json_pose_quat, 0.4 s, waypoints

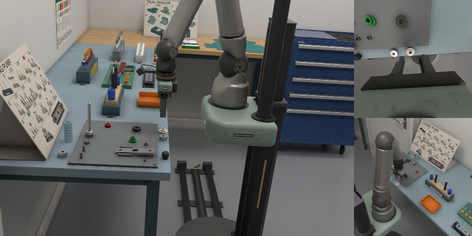R 305 154 73, 0 -1 -100, 2 -100 1, 46. Base. Camera 348 1527 598, -7 -93 -37, -100 4 7
{"arm": {"position": [0.305, 0.154, 0.073], "rotation": [0.003, 1.000, 0.012, 0.000], "gripper": 0.046}, "base": [0.000, 0.000, 0.000]}

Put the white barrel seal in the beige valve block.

{"arm": {"position": [0.299, 0.163, 0.006], "rotation": [0.002, 1.000, 0.000, 0.000]}}
